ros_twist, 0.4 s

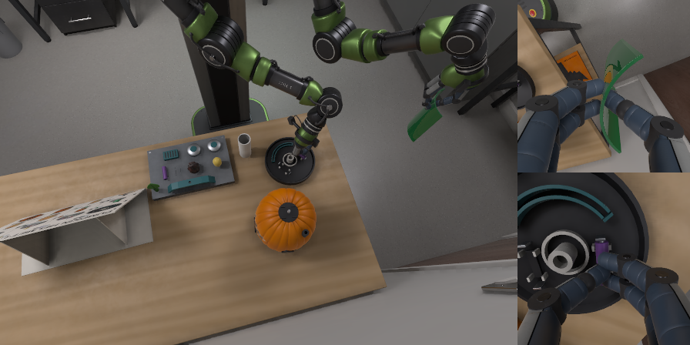R 459 207 52, 0 0 -100, -52 86 0, 0, tips 0 -2 144, 12 3 145, -12 4 146. L 504 540 299, -2 -4 -100, 50 86 -5, 0, tips 0 7 145, 12 -7 147, -12 -7 146. Base. Camera 840 -45 959, -35 9 -93, 23 97 1

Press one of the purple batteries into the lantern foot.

right_twist: {linear: {x: 0.000, y: 0.000, z: -0.014}, angular: {x: 0.00, y: 0.00, z: 0.00}}
right_gripper: {position: 0.000}
right_thumb: {thumb_x: 0.000, thumb_y: -0.038, thumb_z: 0.025}
right_index: {index_x: 0.000, index_y: 0.029, index_z: 0.018}
right_middle: {middle_x: 0.000, middle_y: 0.028, middle_z: 0.017}
left_twist: {linear: {x: -0.001, y: 0.000, z: 0.001}, angular: {x: 0.00, y: 0.00, z: 0.00}}
left_gripper: {position: 0.000}
left_thumb: {thumb_x: 0.000, thumb_y: 0.000, thumb_z: 0.000}
left_index: {index_x: 0.000, index_y: 0.000, index_z: 0.000}
left_middle: {middle_x: 0.000, middle_y: 0.000, middle_z: 0.000}
cmd_vel: {linear: {x: 0.000, y: 0.000}, angular: {z: 0.000}}
